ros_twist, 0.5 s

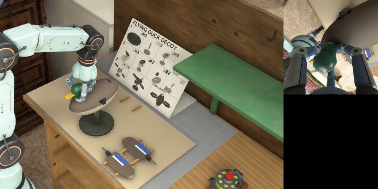R 312 15 229, -15 9 -98, 45 -88 -15, 30, tips 0 -25 145, 18 10 145, -20 13 144. Base. Camera -365 -949 1268, 54 52 -66, 72 -69 6

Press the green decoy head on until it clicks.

twist: {linear: {x: 0.021, y: 0.001, z: 0.007}, angular: {x: -0.02, y: 0.12, z: -0.03}}
gripper: {position: 0.033}
thumb: {thumb_x: 0.000, thumb_y: 0.000, thumb_z: 0.000}
index: {index_x: 0.000, index_y: 0.000, index_z: 0.000}
middle: {middle_x: 0.000, middle_y: 0.000, middle_z: 0.000}
cmd_vel: {linear: {x: 0.000, y: 0.000}, angular: {z: 0.000}}
